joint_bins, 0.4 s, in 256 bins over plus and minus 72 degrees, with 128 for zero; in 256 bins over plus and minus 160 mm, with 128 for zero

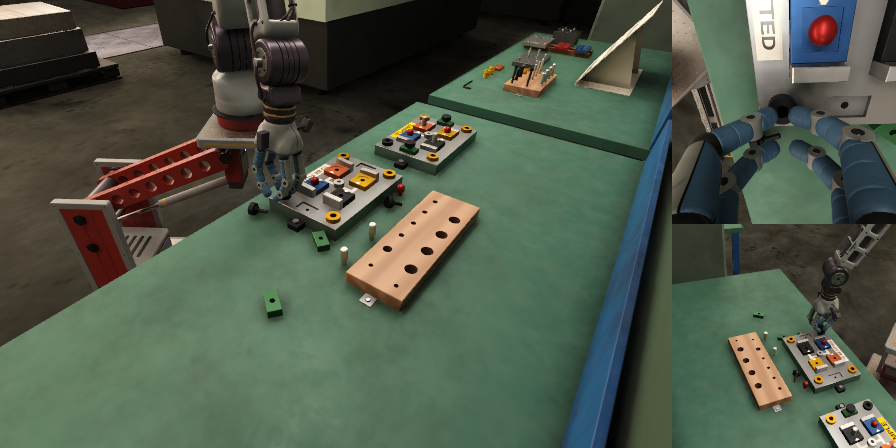R joints 65 21 133 -15 24 -15, 424 -379 55, -7 -9 -99, 81 -59 0, 9, tips 19 -13 145, 18 12 145, -18 12 146, -18 -12 146. Torso joints 415. Base. Camera 553 -1069 503, -1 79 -61, 100 3 2

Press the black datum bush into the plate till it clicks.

128 124 128 131 132 124 0 128 148 117 128 101 111 128 101 110 128 155 110 128 128 128 128
